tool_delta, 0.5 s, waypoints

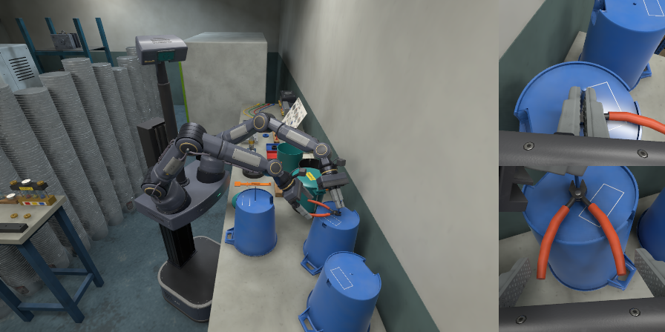R 240 652 728, 69 70 -18, -26 0 -97, 110. L 348 622 700, 20 62 -76, -97 0 -25, 4. Base. Camera 908, 0 54 84, 100 0 0

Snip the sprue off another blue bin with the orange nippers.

R494500506500500500460 L500500500500500500496 B500500500
